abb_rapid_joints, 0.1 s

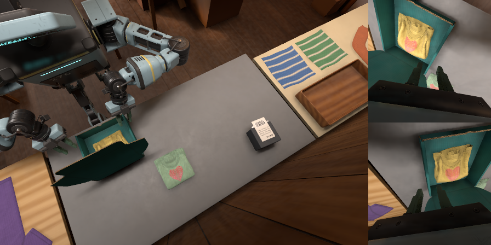R joints 118 47 -82 133 72 -85 80, 447 -141 162, 38 16 -91, -12 99 12, 34. L joints 115 46 -78 132 73 -82 97, 447 121 165, 36 -24 -90, -14 94 -30, 36. Torso joints 372. Base. Camera 822 201 956, -28 19 -94, 49 87 2
T_ROB_R: MoveAbsJ [117.7,47.2,-81.9,133.3,72.1,-84.9,80.4], vmax, fine, tool0;
T_ROB_R: g_MoveTo 34.4;
T_ROB_L: MoveAbsJ [114.7,46.1,-78.4,132.3,72.7,-82.5,97.2], vmax, fine, tool0;
T_ROB_L: g_MoveTo 36.3;
Set_torso [371.9];
Set_base [0.0,0.0,0.0];

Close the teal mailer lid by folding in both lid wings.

T_ROB_R: MoveAbsJ [117.9,50.4,-80.5,134.4,71.7,-82.5,75.9], vmax, fine, tool0;
T_ROB_L: MoveAbsJ [113.7,49.9,-75.7,133.3,73.4,-79.3,99.4], vmax, fine, tool0;
T_ROB_L: g_MoveTo 34.8;
Set_base [0.0,0.1,0.0];
